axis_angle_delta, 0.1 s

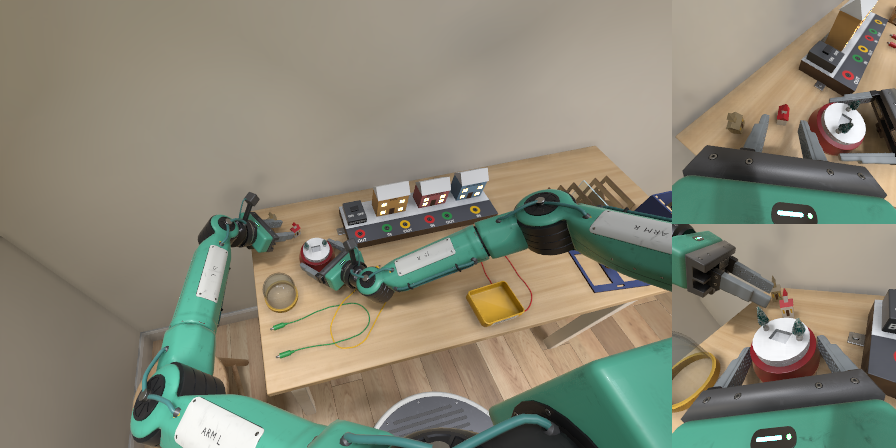R 615 256 21, 78 50 -38, 54 -84 0, 96. L 696 335 59, 36 -68 -64, -89 -46 0, 44. Base. Camera 135 318 817, 58 -14 -81, -25 -97 -1

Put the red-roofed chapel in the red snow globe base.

right position: 0.0 0.0 0.0; rotation: -0.69 -0.70 -0.20 0.2; gripper: 8.6
left position: 1.3 -2.5 -2.4; rotation: 0.92 0.04 0.39 0.1
base: 0.0 0.0 0.0
